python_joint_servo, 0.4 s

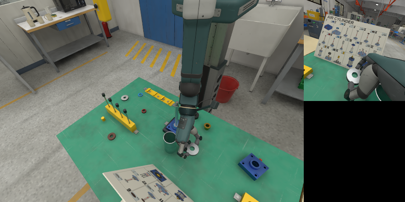R joints -31 76 100 -41 42, 520 320 121, 1 48 -88, 100 -2 0, 27, tips 16 18 107, 16 76 108, 6 45 63. Torso joints 937. Base. Camera 751 415 645, -43 -54 -72, -70 70 -11
arm.servo_j([-0.546, 1.323, 1.742, -0.722, 0.735])
arm.gripper.move(0.027)
arm.move_thumb(0.016, 0.018, 0.107)
arm.move_index(0.016, 0.076, 0.108)
arm.move_middle(0.006, 0.045, 0.063)
torso.move(0.937)
base.move(0.000, 0.000, 0.000)

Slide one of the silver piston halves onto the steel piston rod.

arm.servo_j([-0.487, 1.095, 2.091, -0.835, 0.738])
arm.gripper.move(0.012)
arm.move_thumb(0.016, 0.024, 0.106)
arm.move_index(0.017, 0.071, 0.106)
